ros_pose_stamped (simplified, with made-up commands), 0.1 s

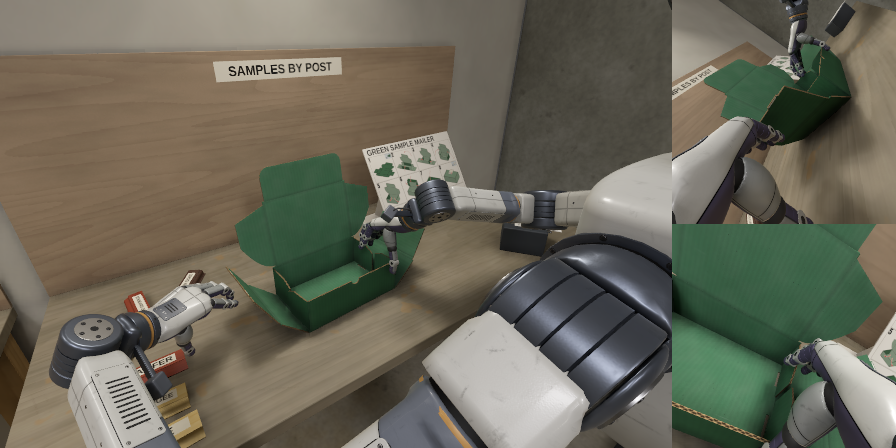R 555 26 76, 13 18 -98, 99 1 13, 96, tips 15 -16 120, 20 103 125, 5 119 118, -12 105 122, -28 103 103. L 540 432 72, 46 -34 -82, -25 84 -48, 96, tips 15 11 123, 21 -101 126, 4 -105 125, -12 -105 122, -28 -102 103. Base. Camera -16 465 508, 78 -45 -43, -52 -86 -5
right_pose: {position: {x: 0.5553, y: 0.0256, z: 0.0756}, orientation: {x: -0.694, y: -0.712, z: -0.108, w: 0.016}}
right_gripper: {position: 0.0960}
right_thumb: {thumb_x: 0.0151, thumb_y: -0.0159, thumb_z: 0.1204}
right_index: {index_x: 0.0204, index_y: 0.1029, index_z: 0.1251}
right_middle: {middle_x: 0.0053, middle_y: 0.1188, middle_z: 0.1182}
right_ring: {ring_x: -0.0124, ring_y: 0.1051, ring_z: 0.1218}
right_little: {little_x: -0.0276, little_y: 0.1033, little_z: 0.1027}
left_pose: {position: {x: 0.5405, y: 0.4318, z: 0.0718}, orientation: {x: -0.179, y: 0.938, z: -0.218, w: 0.204}}
left_gripper: {position: 0.0960}
left_thumb: {thumb_x: 0.0152, thumb_y: 0.0112, thumb_z: 0.1229}
left_index: {index_x: 0.0207, index_y: -0.1013, index_z: 0.1256}
left_middle: {middle_x: 0.0039, middle_y: -0.1052, middle_z: 0.1253}
left_ring: {ring_x: -0.0124, ring_y: -0.1054, ring_z: 0.1218}
left_little: {little_x: -0.0283, little_y: -0.1025, little_z: 0.1033}
base: {forward: 0.0000, left: 0.0000, turn_left: 0.000}

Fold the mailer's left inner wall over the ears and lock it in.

right_pose: {position: {x: 0.5565, y: 0.0246, z: 0.0615}, orientation: {x: -0.696, y: -0.712, z: -0.086, w: 0.035}}
right_thumb: {thumb_x: 0.0152, thumb_y: -0.0153, thumb_z: 0.1206}
right_index: {index_x: 0.0207, index_y: 0.1065, index_z: 0.1233}
right_middle: {middle_x: 0.0042, middle_y: 0.1116, middle_z: 0.1221}
right_ring: {ring_x: -0.0125, ring_y: 0.1049, ring_z: 0.1218}
right_little: {little_x: -0.0275, little_y: 0.1031, little_z: 0.1028}
left_pose: {position: {x: 0.5507, y: 0.3944, z: 0.0739}, orientation: {x: -0.182, y: 0.928, z: -0.253, w: 0.205}}
left_gripper: {position: 0.0717}
left_thumb: {thumb_x: 0.0152, thumb_y: -0.0064, thumb_z: 0.1242}
left_index: {index_x: 0.0214, index_y: -0.0925, index_z: 0.1256}
left_middle: {middle_x: 0.0040, middle_y: -0.0926, middle_z: 0.1252}
left_ring: {ring_x: -0.0124, ring_y: -0.0932, ring_z: 0.1219}
left_little: {little_x: -0.0281, little_y: -0.0952, little_z: 0.1071}
base: {forward: 0.0000, left: -0.0001, turn_left: 0.000}
